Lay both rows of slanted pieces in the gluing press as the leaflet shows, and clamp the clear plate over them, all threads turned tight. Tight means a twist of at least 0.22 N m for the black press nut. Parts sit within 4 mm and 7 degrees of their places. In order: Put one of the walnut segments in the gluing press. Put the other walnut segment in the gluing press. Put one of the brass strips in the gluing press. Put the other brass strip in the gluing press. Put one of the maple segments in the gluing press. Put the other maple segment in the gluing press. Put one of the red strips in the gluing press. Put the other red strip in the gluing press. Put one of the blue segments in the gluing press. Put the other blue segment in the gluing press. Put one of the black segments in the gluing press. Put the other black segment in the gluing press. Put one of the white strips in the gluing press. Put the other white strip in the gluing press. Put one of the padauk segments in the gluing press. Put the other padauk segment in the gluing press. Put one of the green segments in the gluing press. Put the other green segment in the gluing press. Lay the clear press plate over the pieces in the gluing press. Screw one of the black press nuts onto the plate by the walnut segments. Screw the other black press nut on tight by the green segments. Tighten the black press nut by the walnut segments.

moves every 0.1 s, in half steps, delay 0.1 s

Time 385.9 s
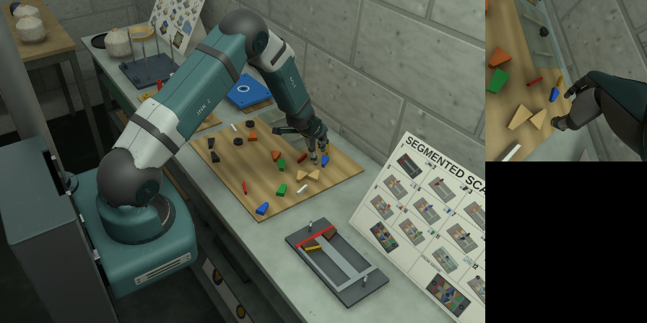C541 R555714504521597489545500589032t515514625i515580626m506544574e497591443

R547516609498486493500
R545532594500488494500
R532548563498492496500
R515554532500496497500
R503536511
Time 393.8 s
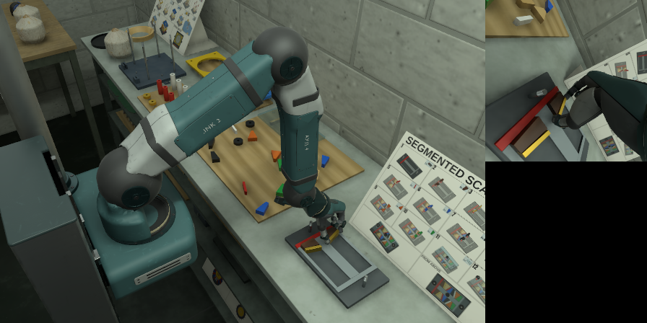C541 R555727434518596479575501567026t515519624i515575625m506545563e512589417

hold
Rt500497500m500499505
Ri500501500m500500506
Ri500501500m500500506
Rm500500506
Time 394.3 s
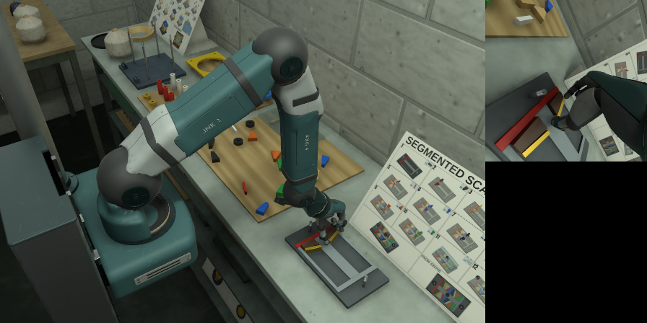C541 R555727434518596479575501567031t515515624i515578625m506544568e512589417

R500496500m500499505
R500472500i500501500m500499504
R496446507
R479440538501492501500m500500501
R466448574503486503500
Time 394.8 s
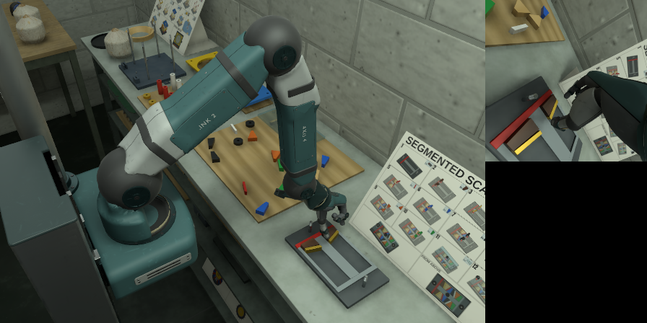C541 R554720435518596480574501567032t515514624i515579625m506543574e509584416

R462470600504482504500
R465490617504480504500
R474498625506482505500
R485500628505484507500
R497500632505488507500
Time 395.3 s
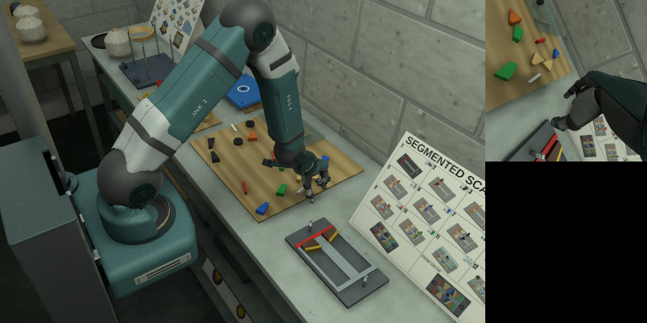C541 R547714464517598486562500579032t515514624i515579625m506543574e499579427

R509504631506490505500
R517516619506494505500
R521530602504496504500
R517546568
R508552536
